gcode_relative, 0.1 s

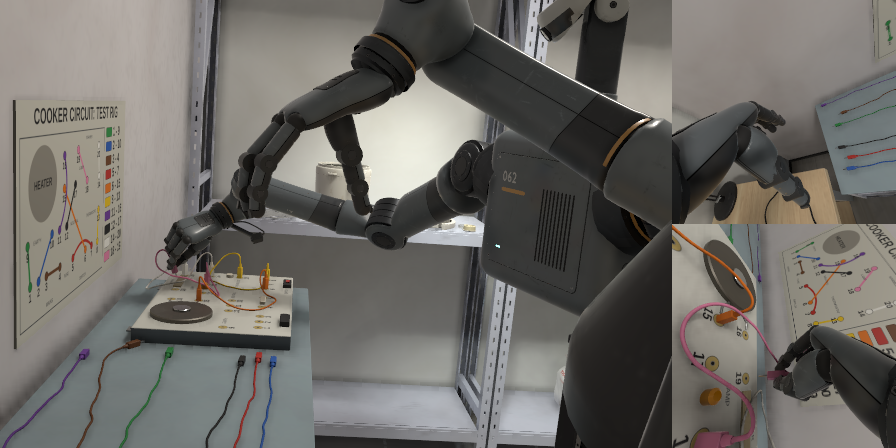R 543 -705 92, 49 -31 -81, 76 61 22, 0, tips 17 36 124, 24 56 124, 6 45 64, -14 43 56. L 548 183 372, 0 0 -100, -100 0 0, 96, tips 17 13 122, 29 -106 123, 6 -107 125, -18 -107 121. Base. Camera 769 811 468, -37 -91 -17, -93 36 8

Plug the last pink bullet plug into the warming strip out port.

T1 G91 G1 X0.6 Y-0.1 Z-2.1
